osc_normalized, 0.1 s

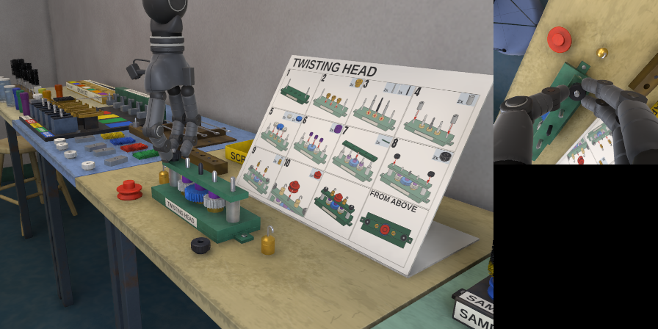R 589 126 97, 0 -1 -100, 80 60 0, 18, tips 0 -21 176, 15 18 178, -15 20 178. Base. Camera 316 -657 334, 46 83 -31, 88 -48 0

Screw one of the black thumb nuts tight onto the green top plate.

[0.002, 0.001, 0.001, 0.004, 0.001, 0.193, 0.72, 0.000, -0.009, 0.001, 0.000, 0.009, 0.001, 0.000, 0.010, 0.001, 0.000, 0.000, 0.000]
